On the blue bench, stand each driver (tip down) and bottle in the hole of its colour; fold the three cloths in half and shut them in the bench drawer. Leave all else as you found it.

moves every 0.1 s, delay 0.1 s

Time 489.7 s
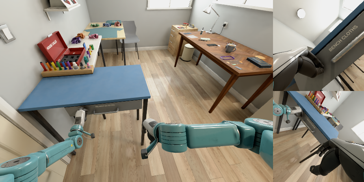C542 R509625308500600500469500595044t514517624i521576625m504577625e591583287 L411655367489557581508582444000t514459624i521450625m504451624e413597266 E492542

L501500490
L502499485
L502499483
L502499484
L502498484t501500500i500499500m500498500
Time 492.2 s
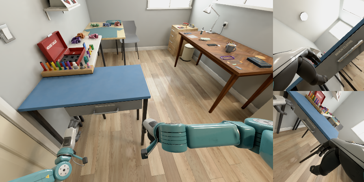C542 R509625308500600500469500595044t514517624i521576625m504577625e591582287 L413648333489557581508582443050t515486624i521421625m504420625e384591242 E492542

hold
hold
hold
hold
hold
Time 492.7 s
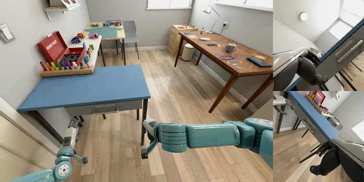C542 R509625308500600500469500595044t514517624i521576625m504577625e591582287 L413648333489557581508582443050t515486624i521421625m504420625e384591242 E492542

done
